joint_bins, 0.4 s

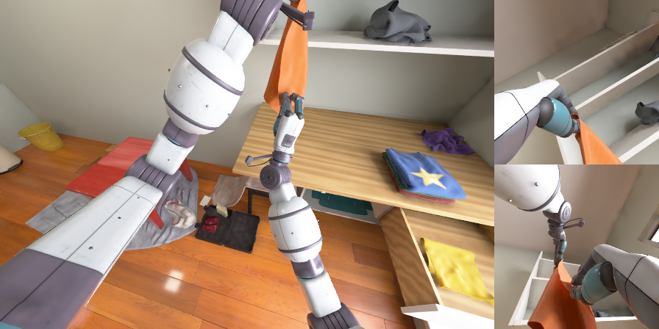R joints 41 4 -17 111 45 41 -40, 741 -129 1120, 92 -10 37, -39 -27 88, 0, tips 21 48 154, 31 61 154, 6 59 154. L joints 91 8 -36 108 2 -52 33, 838 -133 1362, 85 -39 -36, -31 18 -93, 0, tips 24 -50 154, 25 -68 155, 6 -56 152. Torso joints 400. Base. Head 0 46. Camera 228 0 1352, 69 0 -72, 0 -100 0

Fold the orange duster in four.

118 111 130 147 155 99 83 0 128 128 128 128 128 128 128 128 128 139 145 120 111 176 142 112 0 128 128 128 128 128 128 128 128 128 128 128 128 128 128 128
